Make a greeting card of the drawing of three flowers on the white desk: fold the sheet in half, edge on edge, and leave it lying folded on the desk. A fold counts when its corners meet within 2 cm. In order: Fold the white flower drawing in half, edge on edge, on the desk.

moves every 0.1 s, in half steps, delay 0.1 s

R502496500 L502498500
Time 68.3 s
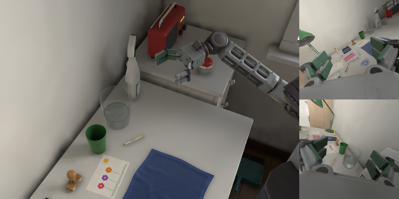C548 R519693458417512446445499584112e647720441 L543691285428512568569516571112e674726229

R497494492506498504500
R488490481515494509500
R477486466527488516500
R468484454540484523500
R461484443549480530500
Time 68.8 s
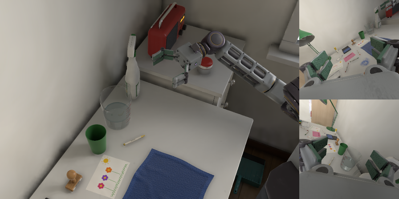C548 R515691453419514443441483579112e645720442 L543691285428512568569516571112e674726229

R459484433557478536500
R456482427563474541500
R456484423570472545500
R456488423572472546500
R460492423572470548500e452490528
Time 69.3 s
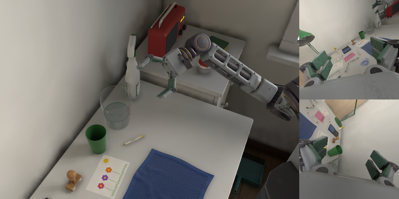C548 R503688435427520435444427540112e632722447 L543691285428512568569516571112e674726229

R464496425570470549500e454486530
R466500426570470549500
R470504430570468549500
R474506432572466548500
R479510433570466549500
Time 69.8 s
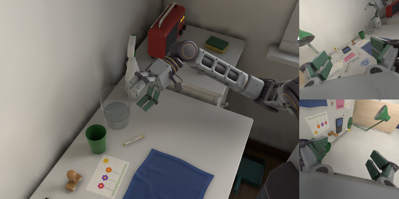C548 R494689416434533432482406472112e620719453 L543691285428512568569516571112e674726229

R481512437570466549500
R483516441570464547500e467466535
R487518443570462545500e467458539
R490522447570460543500
R492524450570460543500
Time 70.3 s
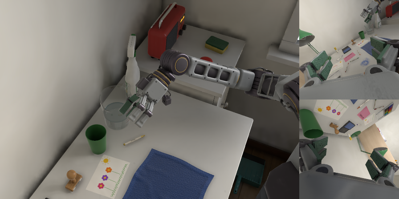C548 R489694401439548437534444424112e611712461 L543691285428512568569516571112e674726229

R494526454571458540500
R496526454571456540500
R497526458571454536500
R499528462571454534500e451424536
R499528466571452532500e449416534
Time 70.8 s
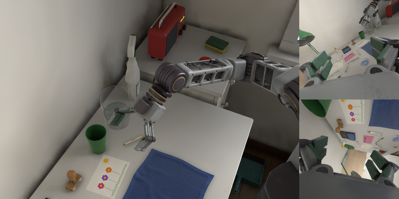C548 R486702389441563449573513432112e601698470 L543691285428512568569516571112e674726229

R499530468571452530500e444410529
R500528472568452527500
R500526476566454525500
R501520482556460520500e446434502
R503512490539474513500e461464495
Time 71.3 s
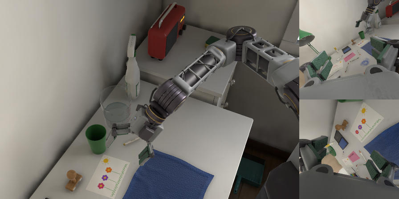C548 R486710382441574467580559491112e586675477 L543691285428512568569516571112e674726229

R502506494525484506500e476480498
R502504496518488505500
R502504496516488505500e480470498
R504504496518488505500e480470498
R502504496518488505500e480472498
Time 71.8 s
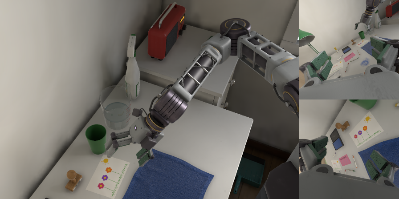C548 R486713380441577475575564516112e579668476 L543691285428512568569516571112e674726229

R502504498518488505500e484484497
R502506500520486504500
R502508498527482506500e489558483
R502512496533478507500e488580477
R504514494537476507500e484572473
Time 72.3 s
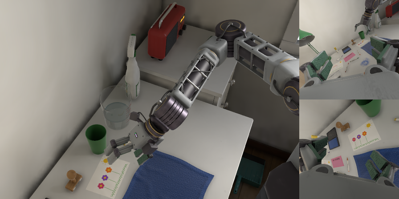C548 R485715379440578483568562539112e575668474 L543691285428512568569516571112e674726229

R502514494543474507500e476556470
R498518494555468508500
R496522496565464509500
R496520498567466509500
R494514500561472507500
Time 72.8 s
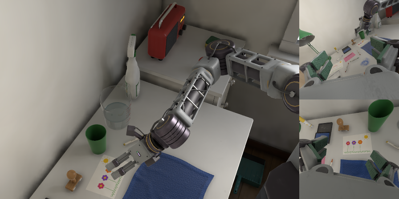C548 R484721378436577502547537580112e569683466 L543691285428512568569516571112e674726229

R494512500555480506500
R494508502547486506500
R496506502535492505500
R496502504522496504500
R500500502512498503500
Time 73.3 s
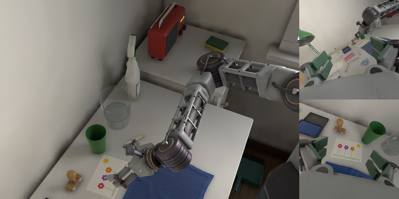C548 R482724378430568523533502594112e562690458 L543691285428512568569516571112e674726229

R502498500504500502500
hold
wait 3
R502494502
hold
hold
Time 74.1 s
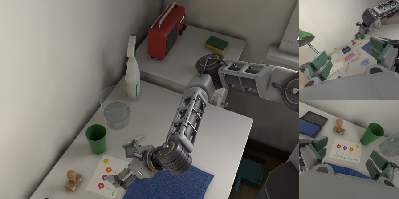C548 R482724378429566525533500594112e562691457 L543691285428512568569516571112e674726229

R504496500
hold
hold
R492506505
R479518510
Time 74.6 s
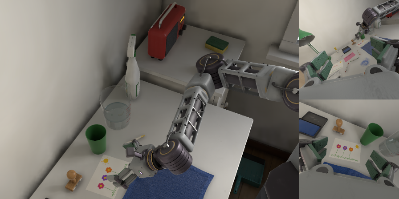C548 R482724378429566525533500594112e562691457 L543691285428512568569516571112e674726229

R463536517500498500500
R453548520
R454556522500496502500
R457560519
R469560515
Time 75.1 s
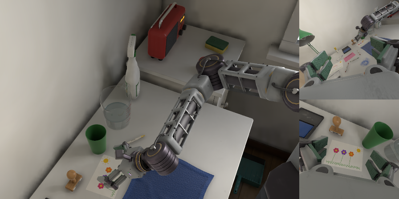C548 R473734382429566524532499595112e562692457 L543691285428512568569516571112e674726229

R477554510500498500500
R486544505
R494532502
R500518500
hold
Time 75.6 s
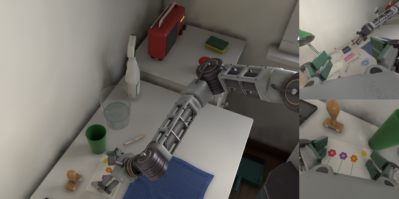C548 R466747385429566523530500595112e563696455 L543691285428512568569516571112e674726229

hold
hold
R504502500502500500468
R506500500 L502496500
R508500499
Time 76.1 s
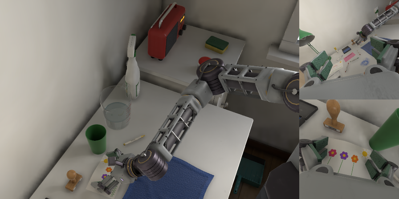C548 R467747384428566523530500595106e563696455 L543691285428512568569516571112e674726229

R508504501
R508510501
R508510501
R510508499
R512506499
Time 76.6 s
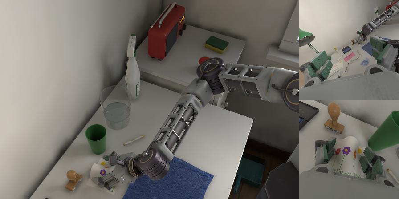C548 R467746384428565523531500595080e563695455 L543691285428512568569516571112e674726229

R510498499
R508488499
R504482500
R502480500
R502486500500500500500
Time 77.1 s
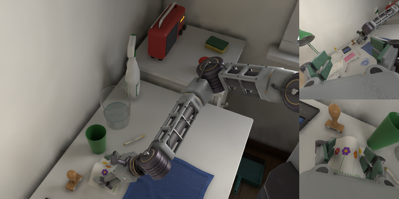C548 R469744384428566523530500595080e563695456 L543691285428512568569516571112e674726229

hold
hold
hold
R504496500500500500490
R504494500500500500490
R504492500500500500490
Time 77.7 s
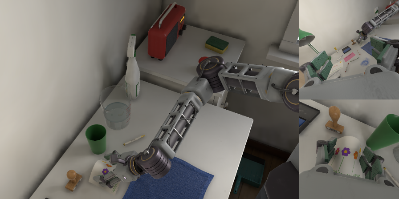C548 R469743384428566523530500595071e563694456 L543691285428512568569516571112e674726229

R504492498500500500490
R504492498500500500490
R504490498500500500490
R504490500500500500490
R504490500500500500490
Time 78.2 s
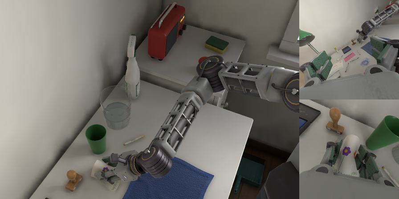C548 R469741384428566523530500595047e563694456 L543691285428512568569516571112e674726229

R504490500500500500490
R504490500500500500490
R504492500500500500490
R504492500500500500490
R502494500500500500490
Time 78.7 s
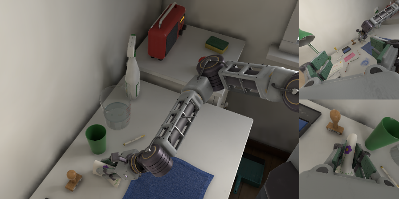C548 R470740384429566523530500595024e563693457 L543691285428512568569516571112e674726229

R500496500500500502490
R500500500500500502492
R502500500500500500495
R500498500
R500498500
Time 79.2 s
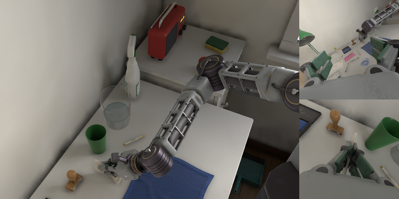C548 R470740384428566523530500595002e563693457 L543691285428512568569516571112e674726229

R500500500
hold
hold
hold
R502496500500500500540
R500494500500500500540
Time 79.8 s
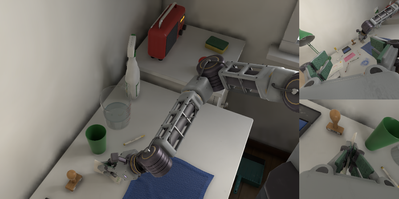C548 R469741384428566523530500595002e563693457 L543691285428512568569516571112e674726229

R500492500500500500540
R500490500500500500540
R498486502500500500522
R492482503
R486478505
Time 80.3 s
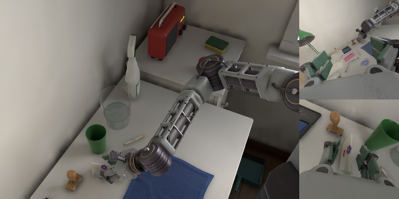C548 R469739384429566523530500595058e563693457 L543691285428512568569516571112e674726229

R481478508
R479482508
R482488505
hold
hold
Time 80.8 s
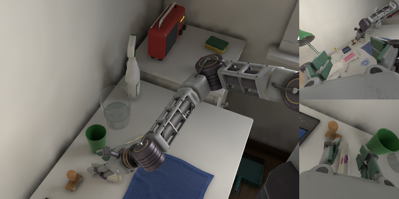C548 R464735386429566523530500595058e561692456 L543691285428512568569516571112e674726229

R502496500
hold
R500496500500500502460
R498498500500500502460
R496498502500500500460
R496498502500500500460
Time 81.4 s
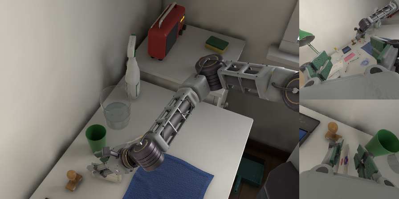C548 R463736386428566523530500595034e561692456 L543691285428512568569516571112e674726229

R496498502500500500476
R498500500
R498498500
R500498500
hold
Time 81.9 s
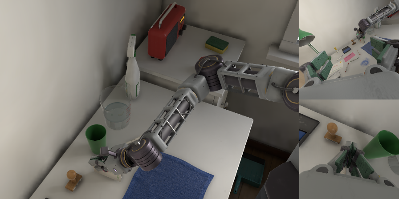C548 R462736386428566523530500595001e561692456 L543691285428512568569516571112e674726229

hold
R504496500500500500540
R506494500500500500540
R508494497500500500540
R512494495500500500533
R523494492
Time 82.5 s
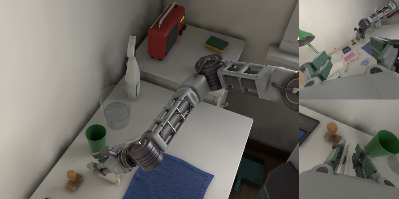C548 R463736386429566523530500595042e561692456 L543691285428512568569516571112e674726229

R537494489
R547498484
R551500484
R543502487
R533504489
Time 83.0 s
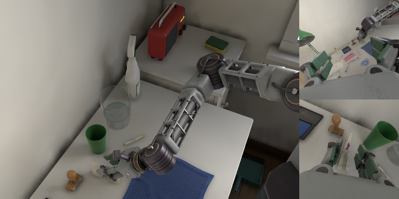C548 R473735383428566523530500595046e563692458 L543691285428512568569516571112e674726229

R520502494
R508498497
L502498500
hold
R502496500500500502460
R504498500500500502460
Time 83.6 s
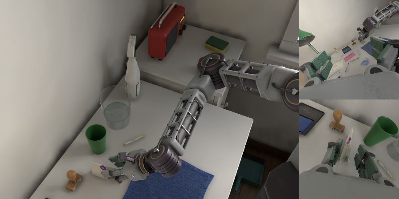C548 R476736382429566523530500595046e564692458 L543691285428512568569516571112e674726229

R506500498500500500460
R506500498500500500470
hold
R506498500
hold
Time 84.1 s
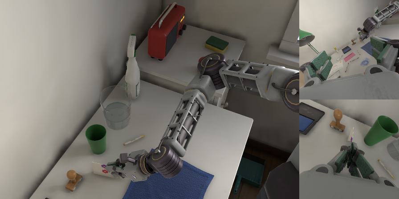C548 R477737381428566523530500595002e564692458 L543691285428512568569516571112e674726229

R506498500
R504498500498500500500
R504496504492500503500
R505494508484500505500
R507494513475500508500
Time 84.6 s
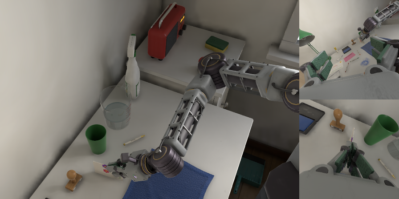C548 R477737382428566522530502595002e565691459 L543691285428512568569516571112e674726229

R505492518469500511500
R505492518467500513500
R505496516467500513500
R507500515467498513500
R505502516467498513500
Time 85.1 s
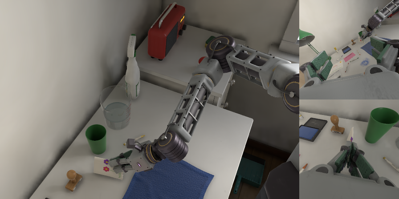C548 R479736385422563505529529591002e571679469 L543691285428512568569516571112e674726229

R505504516465500511500
R505504516465500511500
R505504514467500513500
R507506513469498513500
R507506509473498508500
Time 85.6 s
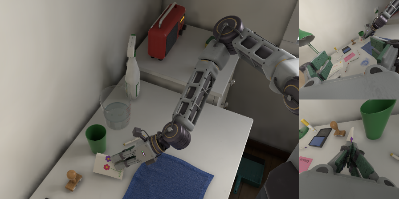C548 R480738390417554487525558578002e576664475 L543691285428512568569516571112e674726229

R505504508478500506500
R502500504486500505500
hold
R502496500500500500500
hold
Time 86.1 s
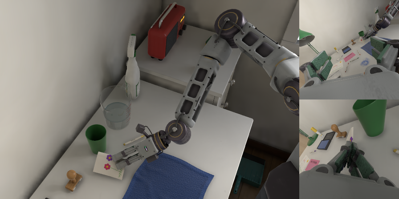C548 R480740391414546478521571567002e576659476 L543691285428512568569516571112e674726229

hold
hold
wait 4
R502492502500500500540
R504488504500500502540
R507486509500500502540
